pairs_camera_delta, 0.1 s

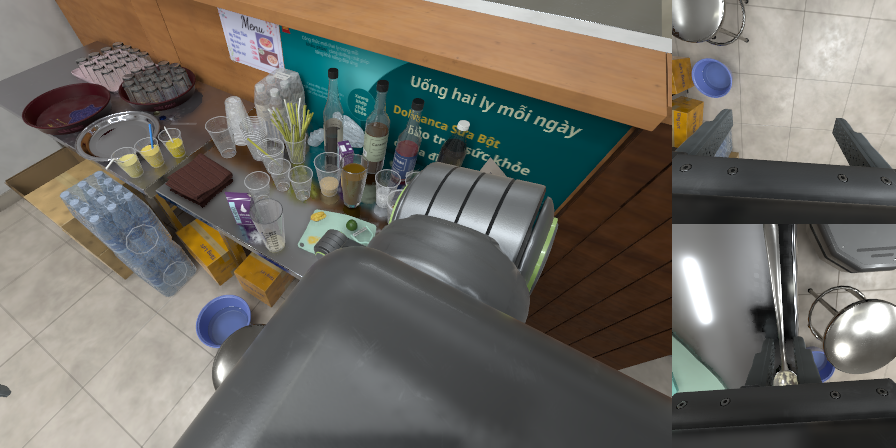R -9 178 869, 0 60 80, -51 69 -51, 20. L -623 335 515, 0 60 80, -53 68 -51, 110. Camera 816, 0 -59 -80

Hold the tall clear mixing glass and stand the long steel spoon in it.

R: position x=+0 y=+0 z=+0 grip=-20 | L: position x=+0 y=+0 z=+0 rotation rx=+0.1 ry=+0.0 rz=+0.0
